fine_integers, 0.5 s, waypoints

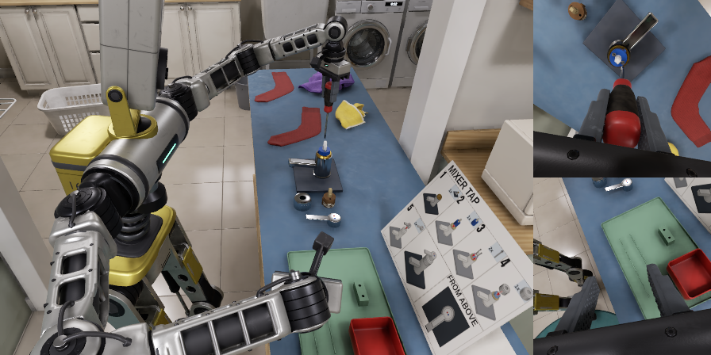R 448 -208 276, 0 71 -71, 100 0 1, 55. L 444 493 315, 1 -1 -100, -68 73 -1, 29. Base. Camera 456 -670 882, -14 77 -62, 98 18 0
44847,-20843,27588,-17599,-17677,-7339,5516,44425,49252,31501,-11467,29215,-128,2898,0,0,0

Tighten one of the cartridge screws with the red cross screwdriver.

44838,-20841,27588,-17590,-17664,-7358,5515,44427,49264,32047,-24845,19261,-139,1906,4,1,0
